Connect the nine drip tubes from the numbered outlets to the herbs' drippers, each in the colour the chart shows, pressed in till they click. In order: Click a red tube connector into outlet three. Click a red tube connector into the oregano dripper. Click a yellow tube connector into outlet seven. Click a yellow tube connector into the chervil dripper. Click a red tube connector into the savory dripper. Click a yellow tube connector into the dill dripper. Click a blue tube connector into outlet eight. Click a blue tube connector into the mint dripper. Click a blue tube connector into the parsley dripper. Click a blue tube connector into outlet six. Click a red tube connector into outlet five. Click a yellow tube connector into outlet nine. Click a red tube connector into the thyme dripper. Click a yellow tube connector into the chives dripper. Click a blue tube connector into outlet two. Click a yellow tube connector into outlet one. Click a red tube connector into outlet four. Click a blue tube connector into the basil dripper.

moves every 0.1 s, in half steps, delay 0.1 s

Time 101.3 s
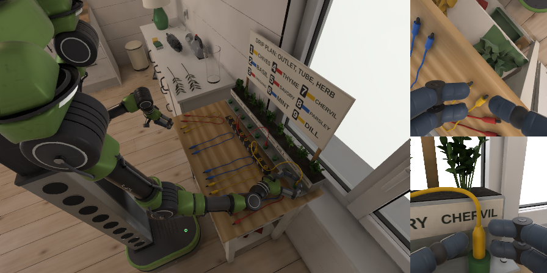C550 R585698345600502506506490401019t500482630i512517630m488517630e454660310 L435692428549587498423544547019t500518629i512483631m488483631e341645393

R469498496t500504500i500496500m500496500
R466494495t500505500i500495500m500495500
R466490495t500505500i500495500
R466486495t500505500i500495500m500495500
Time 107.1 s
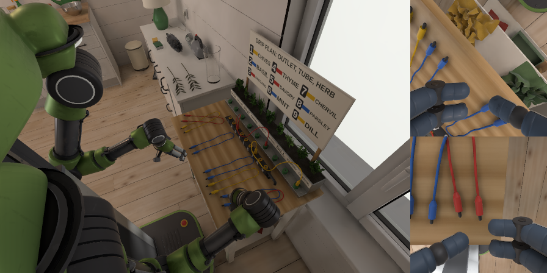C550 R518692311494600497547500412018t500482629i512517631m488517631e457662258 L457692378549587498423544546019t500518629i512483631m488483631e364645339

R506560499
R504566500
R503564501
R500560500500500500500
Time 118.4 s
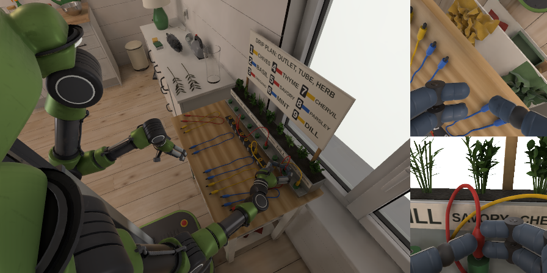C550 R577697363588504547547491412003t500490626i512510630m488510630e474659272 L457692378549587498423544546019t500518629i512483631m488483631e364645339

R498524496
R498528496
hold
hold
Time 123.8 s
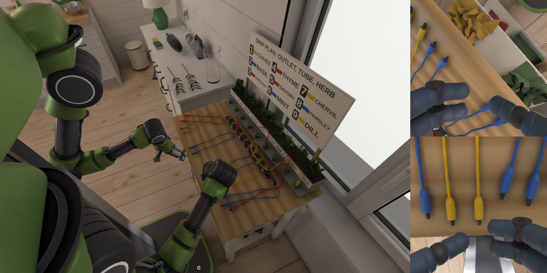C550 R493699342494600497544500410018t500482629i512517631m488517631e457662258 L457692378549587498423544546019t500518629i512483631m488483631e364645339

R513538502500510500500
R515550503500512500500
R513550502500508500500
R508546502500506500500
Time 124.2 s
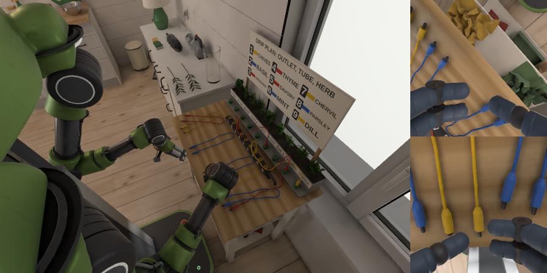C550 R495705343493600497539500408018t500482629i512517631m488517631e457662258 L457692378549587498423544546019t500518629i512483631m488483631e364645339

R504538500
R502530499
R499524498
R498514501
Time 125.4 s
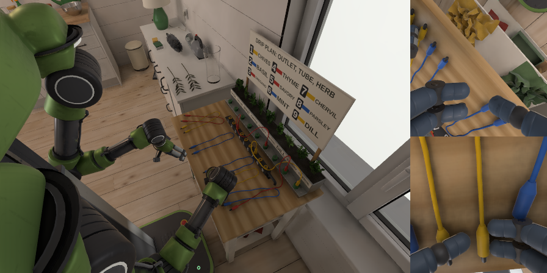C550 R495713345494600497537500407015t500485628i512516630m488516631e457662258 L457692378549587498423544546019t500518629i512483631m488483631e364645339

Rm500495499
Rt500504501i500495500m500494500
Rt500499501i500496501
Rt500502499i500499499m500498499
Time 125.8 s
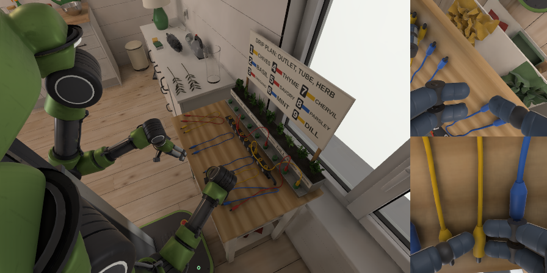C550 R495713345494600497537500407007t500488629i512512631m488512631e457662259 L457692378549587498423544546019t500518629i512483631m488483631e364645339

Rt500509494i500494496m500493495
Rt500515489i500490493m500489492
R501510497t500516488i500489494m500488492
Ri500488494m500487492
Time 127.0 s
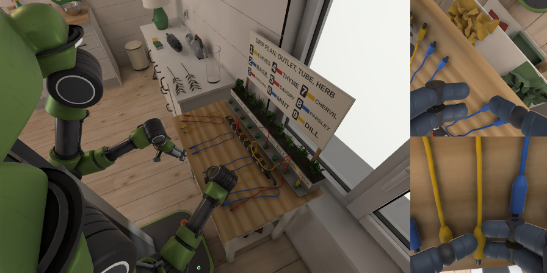C550 R496711344494600497537500407004t500490626i512511629m488511630e457662259 L457692378549587498423544546019t500518629i512483631m488483631e364645339

R500464500
R500476500
hold
hold
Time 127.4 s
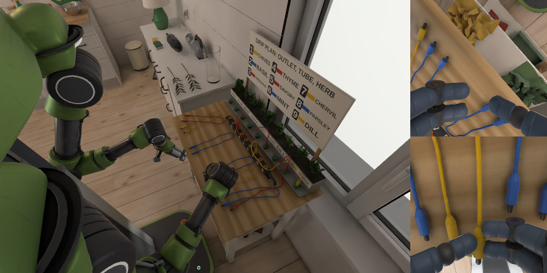C550 R496706345493600497537500407004t500490626i512511630m488511630e458662259 L457692378549587498423544546019t500518629i512483631m488483631e364645339

hold
R497470499506494494500
R499438498515490485500
R504402500525482475500
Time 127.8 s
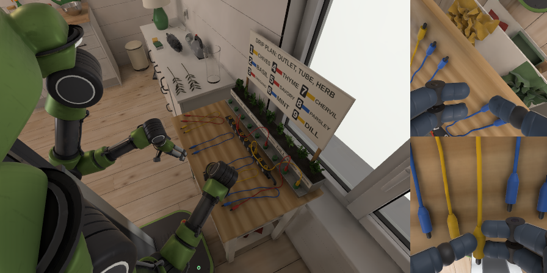C550 R496701345496600500540502408004t500490626i512511630m488511630e457662258 L457692378549587498423544546019t500518629i512483631m488483631e364645339

R515388503532478467500
R543394518532478463500
R575412535526482464500t500511493i500490495m500489494
R601440550519486467500t500513492i500489494m500488493
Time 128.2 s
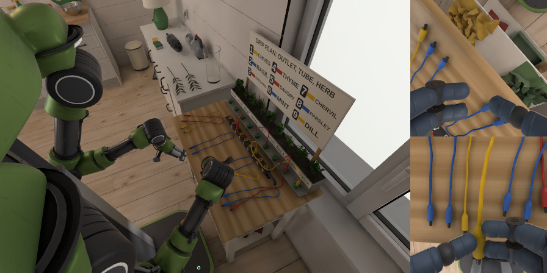C550 R500685347513598517551508414004t500490626i512511630m488511630e455662255 L457692378549587498423544546019t500518629i512483631m488483631e364645339

R617462558512488471500t500510495i500492496m500491495
R623478562507488476500
R623482562504486478500t500511494i500491495m500490494
R623484562502486478500t500512492i500489494m500488493
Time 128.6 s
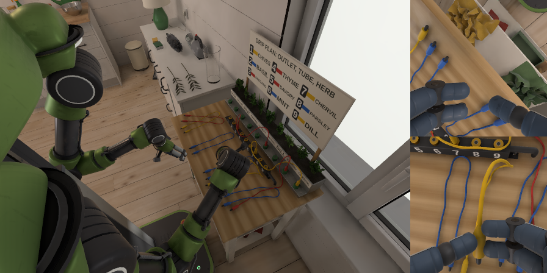C550 R523678358528592526559505419004t500490627i512511630m488511630e466661269 L457692378549587498423544546019t500518629i512483631m488483631e364645339

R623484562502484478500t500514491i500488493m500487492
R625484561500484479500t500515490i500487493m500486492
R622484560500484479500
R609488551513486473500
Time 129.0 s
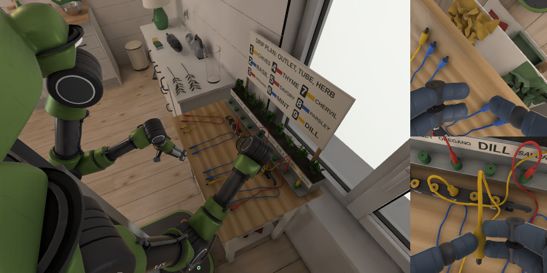C550 R542676368535589529566498425003t500491627i512511630m488511631e476657278 L457692378549587498423544546019t500518629i512483631m488483631e364645339

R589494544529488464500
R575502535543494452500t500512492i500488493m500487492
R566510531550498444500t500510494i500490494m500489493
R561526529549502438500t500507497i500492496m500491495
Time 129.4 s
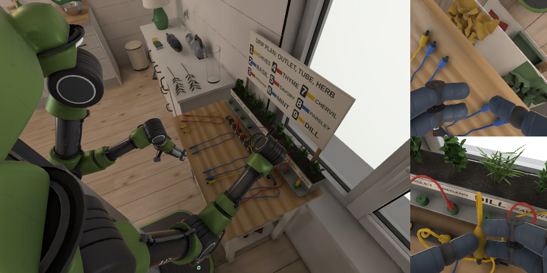C550 R558675376550574544570495429003t500491626i512512630m488511631e482655282 L457692378549587498423544546019t500518629i512483631m488483631e364645339

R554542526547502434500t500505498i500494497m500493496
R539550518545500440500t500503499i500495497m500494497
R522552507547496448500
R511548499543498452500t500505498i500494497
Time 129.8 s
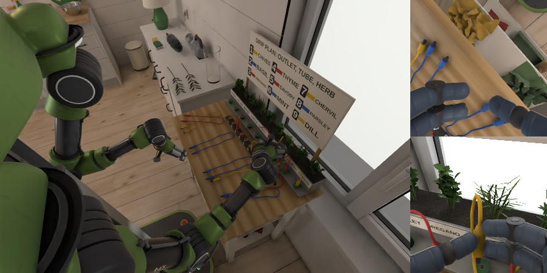C550 R568681382570538561568491427003t500491627i512512631m488511631e478657277 L457692378549587498423544546019t500518629i512483631m488483631e364645339

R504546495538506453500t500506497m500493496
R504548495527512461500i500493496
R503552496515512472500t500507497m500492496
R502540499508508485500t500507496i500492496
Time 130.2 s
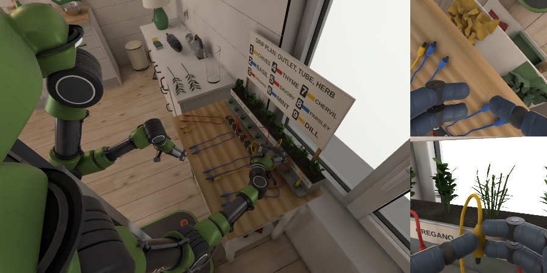C550 R569689382577507564564490424003t500491627i512511631m488511631e477658276 L457692378549587498423544546019t500518629i512483631m488483631e364645339

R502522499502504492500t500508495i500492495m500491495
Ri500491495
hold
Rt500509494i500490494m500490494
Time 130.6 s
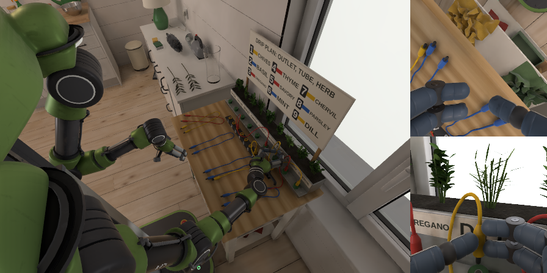C550 R570693382579502561561488422003t500491627i512511631m488511631e479657279 L457692378549587498423544546019t500518629i512483631m488483631e364645339

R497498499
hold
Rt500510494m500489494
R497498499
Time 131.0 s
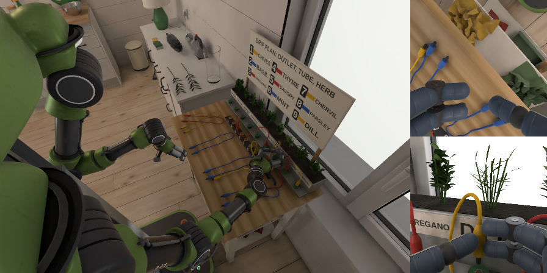C550 R569693382579502562561488422003t500491627i512511631m488511631e479657279 L457692378549587498423544546019t500518629i512483631m488483631e364645339

R496496500
hold
hold
R499498498
hold
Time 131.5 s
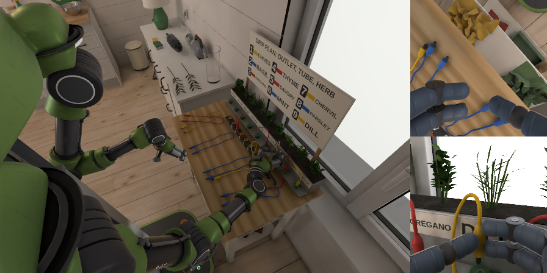C550 R569692382579502562561488422003t500491627i512511631m488511631e478657278 L457692378549587498423544546019t500518629i512483631m488483631e364645339

hold
R497504495505500497500
R494510489506500494500
R494514489506500494500
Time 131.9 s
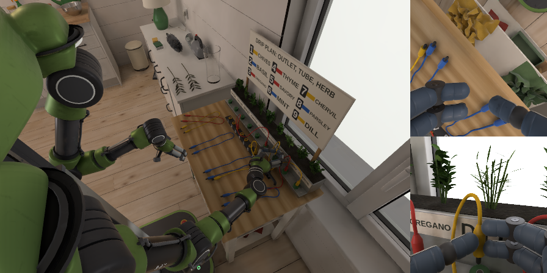C550 R569693382579501562561488422003t500491627i512511631m488511631e479657278 L457692378549587498423544546019t500518629i512483631m488483631e364645339

R497512495
R502510499
R504506503
R503508501
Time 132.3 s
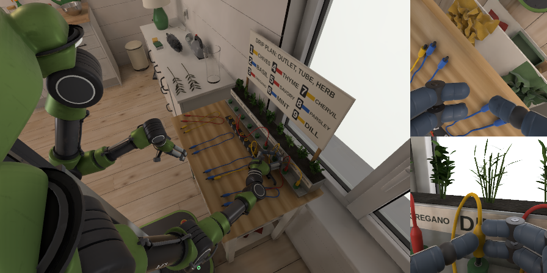C550 R569695381579498562561489422003t500491627i512511631m488511631e479656279 L457692378549587498423544546019t500518629i512483631m488483631e364645339

R500508500
R499510498
R499512498t500511493i500489493m500488493
Rt500513491i500487492m500487492
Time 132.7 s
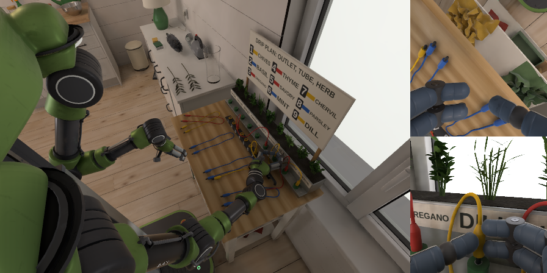C550 R569696381579498562561489422003t500491627i512511631m488511631e481656280 L457692378549587498423544546019t500518629i512483631m488483631e364645339

Rt500514490i500486491m500486491
Rm500485491
hold
hold
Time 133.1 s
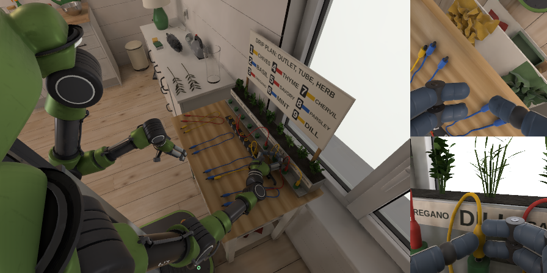C550 R569697382579497562561489422003t500491627i512511631m488511631e481655281 L457692378549587498423544546019t500518629i512483631m488483631e364645339

R496504497
R495504496
R494504494
R494504494
hold
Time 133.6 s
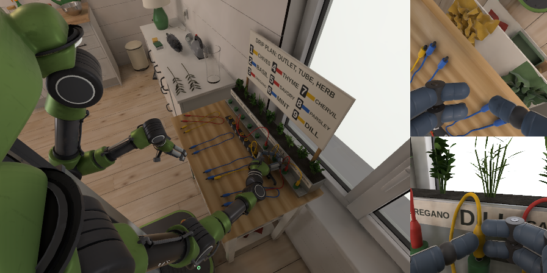C550 R569697381579497562561489422003t500491627i512511631m488511631e481656281 L457692378549587498423544546019t500518629i512483631m488483631e364645339

hold
R495508496
R498512496
R498518496
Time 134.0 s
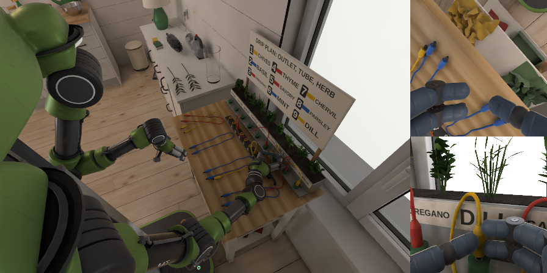C550 R569697381579497562561489422003t500491627i512511631m488511631e481656280 L457692378549587498423544546019t500518629i512483631m488483631e364645339

R498522496
R497524495
R497528495
R497522495
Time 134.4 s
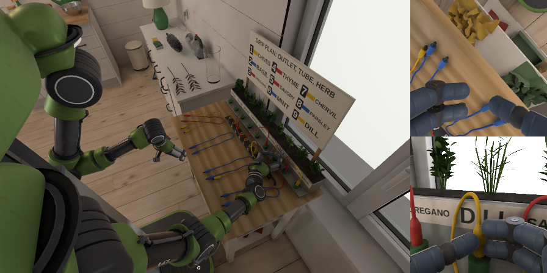C550 R569698381579497562561489422003t500491627i512511631m488511631e482655281 L457692378549587498423544546019t500518629i512483631m488483631e364645339

hold
hold
hold
R498508496
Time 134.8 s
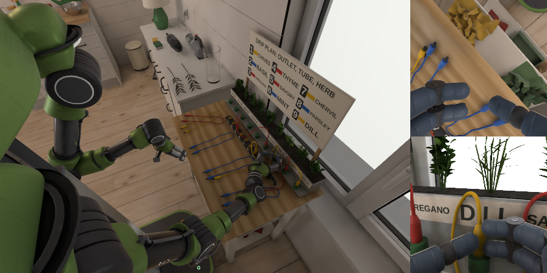C550 R569699381579496562561489422003t500491627i512511631m488511631e482655282 L457692378549587498423544546019t500518629i512483631m488483631e364645339

R498500496500500500500
R499498498t500509493i500490493m500490493
R498498496t500499499i500499497m500499497
R491496491t500491502i500505499m500505499
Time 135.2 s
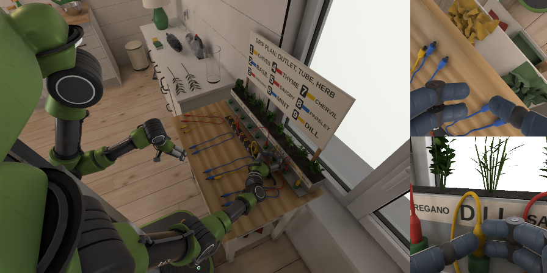C550 R569699381579497562561489422003t500491627i512511631m488511631e482655281 L457692378549587498423544546019t500518629i512483631m488483631e364645339

R484496486t500490503i500506500m500507500
R476492481t500491503i500506501
R472490477t500503501i500496500m500496500
R468488474t500504500i500495500m500495500
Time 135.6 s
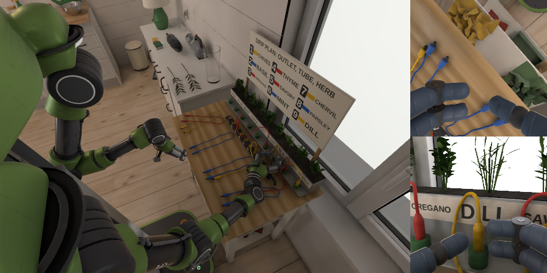C550 R566698379579497562561489422018t500482629i512517631m488517631e479656279 L457692378549587498423544546019t500518629i512483631m488483631e364645339

R467484472t500505500m500495500
R471476475500498500500t500505500i500495500m500495500
R474468477502496504500t500505500i500495500m500495500
R478452480502490508500t500505500i500495500m500495500
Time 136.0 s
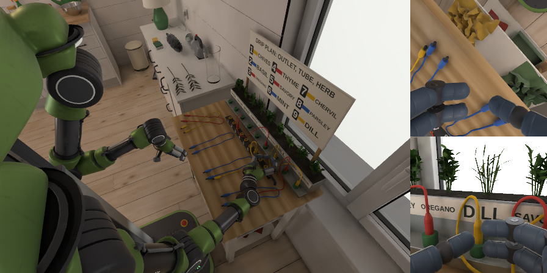C550 R561695375578497562562489422005t500488629i512510631m488510631e472659273 L457692378549587498423544546019t500518629i512483631m488483631e364645339

R475440479499484516500t500505500i500495500m500495500
R460428467489480526500t500505500i500495500m500495500
R443424453479480534500t500505500i500495500m500495500
R424434438465486541500t500504497i500497498m500497498
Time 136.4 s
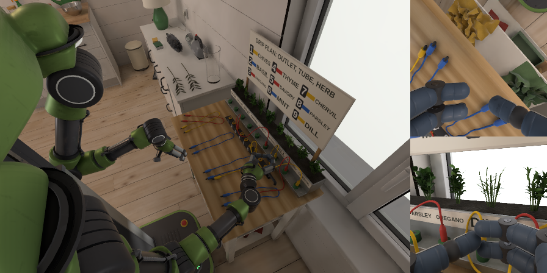C550 R556685371572507569570494428000t500494630i512505631m488504631e466661266 L457692378549587498423544546019t500518629i512483631m488483631e364645339

R412452429452498546500t500502499i500499499m500499499
R408474424445512550500t500500499i500500499m500500499
R410490423444524552500t500501500
R411504422451528558500m500499499
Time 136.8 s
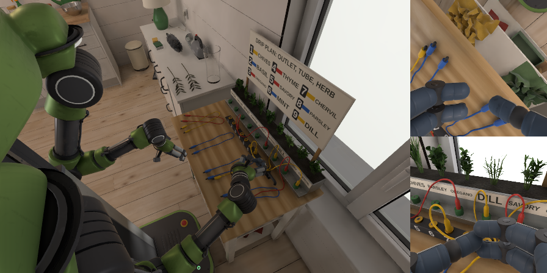C550 R541678360564543563572494431000t500495629i512504631m488504631e455662256 L457692378549587498423544546019t500518629i512483631m488483631e364645339

R413516422460528566500t500502499i500499499
R416528422468526571500
R420538425471526574500t500501499
R423544428469528573500t500499500i500501500m500501500
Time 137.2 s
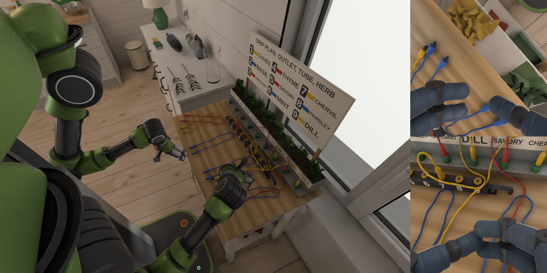C550 R526682346549577540560502420000t500495629i512504630m488504631e450661251 L457692378549587498423544546019t500518629i512483631m488483631e364645339

R426546433466528572500t500494500i500506500m500506500
R431546439461528568500t500489500i500511500m500511500
R439546444461528564500t500489500i500511500m500511500
R452548457464524555500
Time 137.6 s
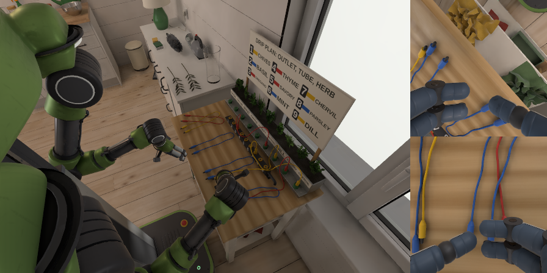C550 R513690333518597516544507410007t500487629i512512630m488511630e450661252 L457692378549587498423544546019t500518629i512483631m488483631e364645339

R466550470469520544500
R481540485479512529500
R489524492488506515500
R496508497
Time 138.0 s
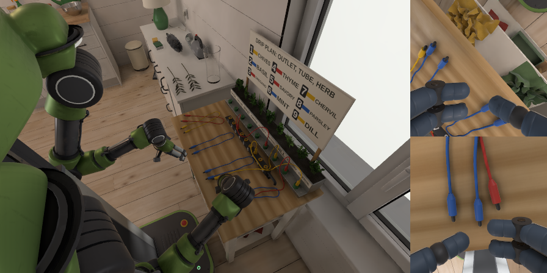C550 R507698328495600499533501405017t500482629i512517630m488517631e454662255 L457692378549587498423544546019t500518629i512483631m488483631e364645339

hold
hold
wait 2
R502502499
hold
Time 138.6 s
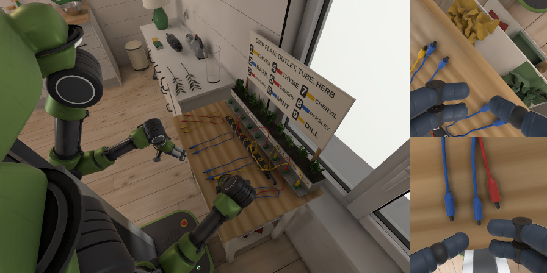C550 R507698328493600498532500405018t500482629i512517630m488517631e455662256 L457692378549587498423544546019t500518629i512483631m488483631e364645339

hold
hold
R504518503
R509536504500498500500
R512548505
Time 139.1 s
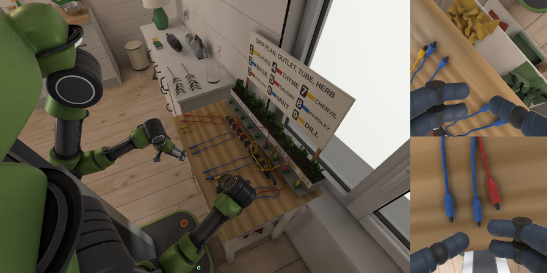C550 R508700328493600498532500405018t500482629i512517630m488517631e455662256 L457692378549587498423544546019t500518629i512483631m488483631e364645339

R509548504
R505542502
R502536499
R499530498
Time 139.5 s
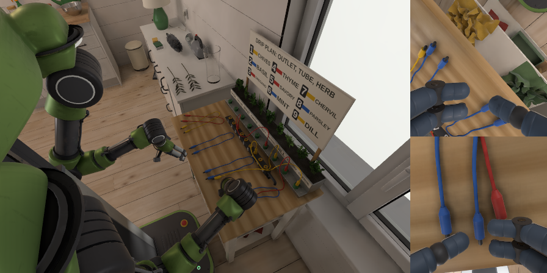C550 R509707329493600498533500406018t500482629i512517630m488517631e455662256 L457692378549587498423544546019t500518629i512483631m488483631e364645339

R500524500
R497516504
R497512506
R496510509i500503503
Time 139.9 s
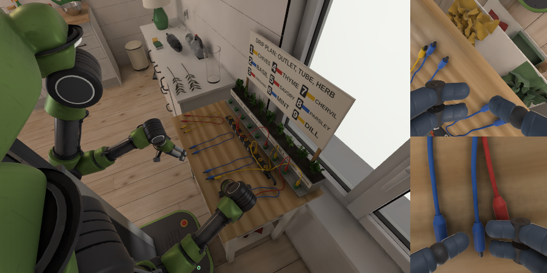C550 R509711329494600498533500406017t500482629i512515628m488517631e455662256 L457692378549587498423544546019t500518629i512483631m488483631e364645339

R496512509
R496516509i500504505
R498520508t500504500i500500504m500496500
R498520505t500505500i500499503m500495500
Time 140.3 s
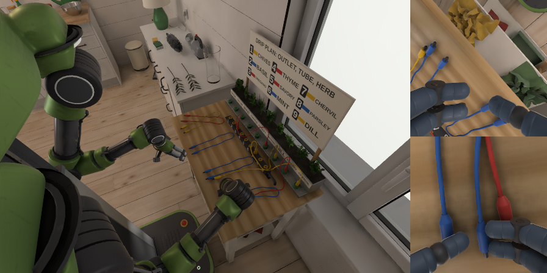C550 R508712331494600497533500406017t500482629i512515628m488517631e455662256 L457692378549587498423544546019t500518629i512483631m488483631e364645339

Rt500505500i500499503m500495500
Rt500505500i500499503m500495500
R502518499t500505500m500495500
Rt500501500i500500504m500499500
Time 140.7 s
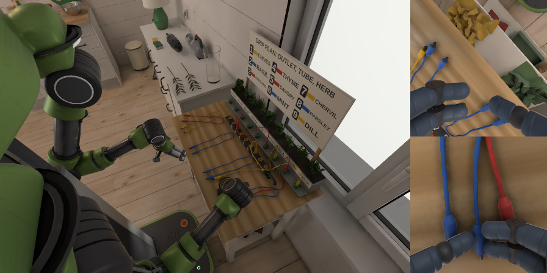C550 R508712332495600497533499405006t500488629i512511627m488511631e456662257 L456692378549587498423545546019t500518629i512483631m488483631e364645339

Rt500503498i500502503m500497498
hold
Rt500504498m500496498
R502518499502498504500
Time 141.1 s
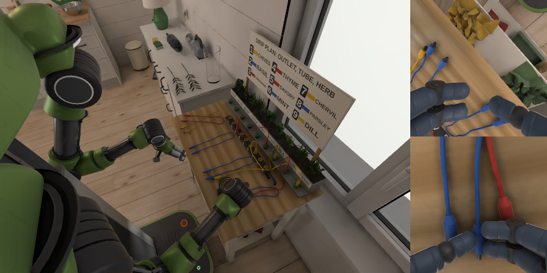C550 R508712332495600497533499405005t500489629i512511627m488511631e456662257 L456692378549587498423545546019t500518629i512483631m488483631e364645339

hold
hold
R502516499
R502510499
R502500499
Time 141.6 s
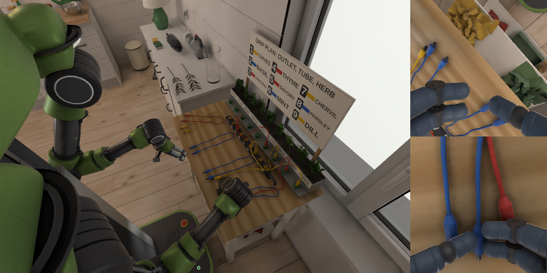C550 R508712332495600497533498406004t500490629i512511627m488511631e456662257 L456692378549587498423545546019t500518629i512483631m488483631e364645339

R502490499
R502478499
R500466500i500499500
R499460498
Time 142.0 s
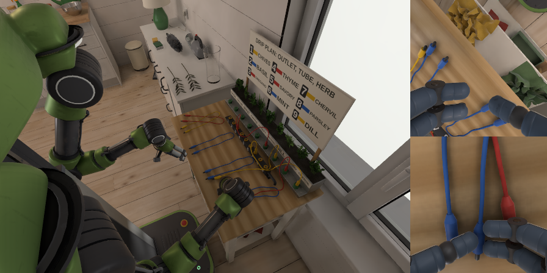C550 R508711332494600497533499406004t500491629i512513630m488511631e456662257 L457692378549587498423544546019t500518629i512483631m488483631e364645339

R499470498t500504498i500498499m500495497
R499484498m500494497
Rt500505497i500498499
Rm500493497
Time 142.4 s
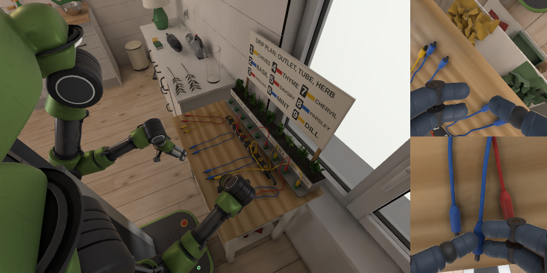C550 R508705332494600498533500406003t500491629i512512629m488511631e456662257 L457692378549587498423544546019t500518629i512483631m488483631e364645339

Rt500506496i500498499m500493496
Ri500498500m500492496
hold
R497484499503498496500t500507496i500498500m500490495
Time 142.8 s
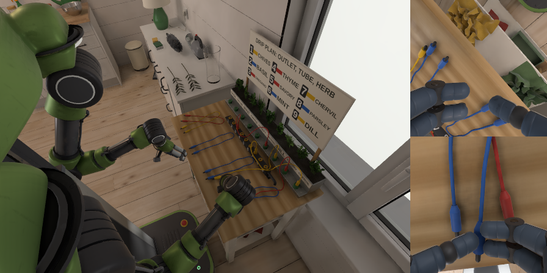C550 R508705332494600498533500406002t500491628i512510628m488511632e456662257 L457692378549587498423544546019t500518629i512483631m488483631e364645339

R497456499508494489500
R498422501517486477500t500508495i500498499m500489493
R500396504524478465500
R509388522528470455500t500508495i500497499m500487492
